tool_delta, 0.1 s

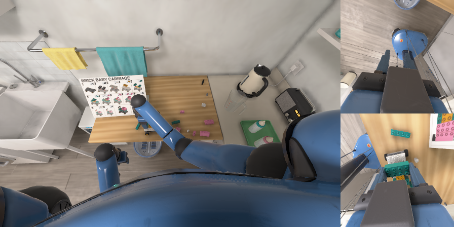R -158 715 363, 0 100 0, -1 0 100, 63. L -270 742 123, 0 100 0, 98 0 17, 40. Base. Head -10 59. Camera 833, 0 86 51, 100 0 0

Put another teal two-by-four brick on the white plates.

R509498510500500497490 L500501500 B500500500 E499500
